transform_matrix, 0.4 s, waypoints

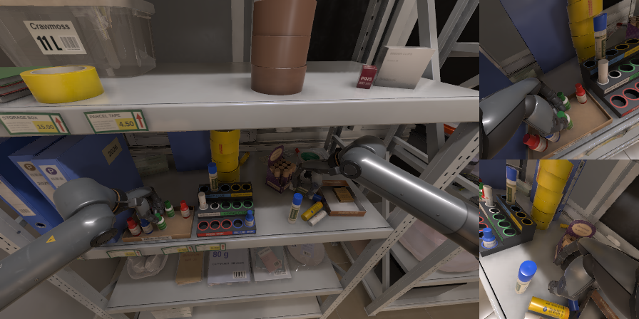R 585 -184 1104, -10 15 -98, 85 53 0, 35, tips 17 22 123, 26 73 125, 6 72 125, -13 40 66. L 478 276 1077, 3 -26 -97, -99 -10 0, 11, tips 17 -29 124, 24 -56 125, 6 -56 125, -13 -40 67. Base. Camera 138 5 1535, 81 4 -58, 5 -100 0
right matrix: -0.522 0.847 -0.096 0.585 0.834 0.531 0.151 -0.184 0.179 -0.001 -0.984 1.104; gripper: 0.035; thumb: 0.017 0.022 0.123; index: 0.026 0.073 0.125; middle: 0.006 0.072 0.125; ring: -0.013 0.040 0.066
left matrix: 0.100 -0.995 0.026 0.478 -0.961 -0.104 -0.257 0.276 0.258 0.000 -0.966 1.077; gripper: 0.011; thumb: 0.017 -0.029 0.124; index: 0.024 -0.056 0.125; middle: 0.006 -0.056 0.125; ring: -0.013 -0.040 0.067
base: 0.000 0.000 0.000

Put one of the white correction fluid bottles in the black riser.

right ring: -0.013 0.041 0.066
left matrix: 0.100 -0.995 0.026 0.477 -0.961 -0.104 -0.257 0.277 0.258 0.001 -0.966 1.079; gripper: 0.000; thumb: 0.018 -0.042 0.120; index: 0.024 -0.051 0.123; middle: 0.006 -0.050 0.123; ring: -0.013 -0.040 0.061
